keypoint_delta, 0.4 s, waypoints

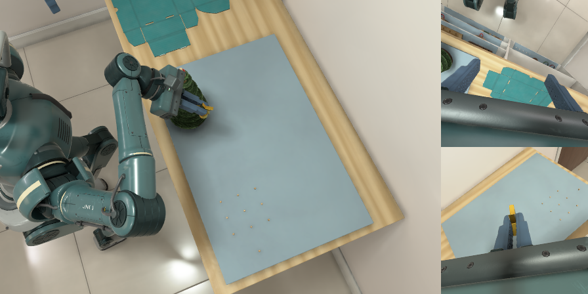R -49 831 394, 76 64 -10, -14 0 -99, 8. L -450 771 689, 0 100 0, -58 0 82, 110. Base. Camera 1116, 0 94 33, 100 0 0

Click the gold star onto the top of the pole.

R457465562493501539506501554 B500500500
